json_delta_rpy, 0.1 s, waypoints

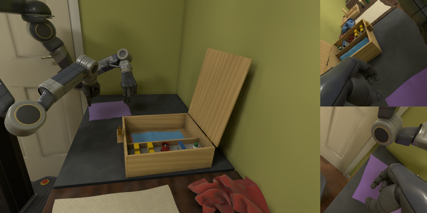R 302 156 103, 0 0 -100, -38 93 0, 10, tips 15 29 124, 15 65 125, 7 43 74, -10 40 66, -22 40 59. L 467 233 103, 1 0 -100, -38 93 0, 20, tips 15 -29 124, 24 -64 125, 6 -64 125, -10 -41 66, -21 -39 60. Base. Camera 698 -658 469, -5 91 -40, 100 8 5

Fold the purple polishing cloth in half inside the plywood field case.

{"right": {"position": {"x": -1.3, "y": 2.3, "z": -1.7}, "rotation": {"roll": 0.2, "pitch": -0.1, "yaw": -0.5}, "grip": 0.15, "thumb": {"thumb_x": 0.0, "thumb_y": -6.5, "thumb_z": 0.0}, "index": {"index_x": 0.0, "index_y": 6.0, "index_z": 0.0}, "middle": {"middle_x": -0.1, "middle_y": -0.2, "middle_z": -0.3}, "little": {"little_x": 0.4, "little_y": 0.1, "little_z": -0.7}}, "left": {"position": {"x": -1.1, "y": 2.8, "z": -0.9}, "rotation": {"roll": 0.1, "pitch": -0.1, "yaw": 0.0}, "grip": 0.25, "thumb": {"thumb_x": 0.0, "thumb_y": 5.5, "thumb_z": 0.0}, "index": {"index_x": 0.0, "index_y": -5.5, "index_z": 0.0}, "middle": {"middle_x": 0.0, "middle_y": -6.0, "middle_z": 0.0}, "ring": {"ring_x": 0.0, "ring_y": -0.1, "ring_z": -0.8}, "little": {"little_x": 0.2, "little_y": 0.1, "little_z": 0.0}}, "base": {"forward": -0.3, "left": 0.0, "turn_left": 0.0}}
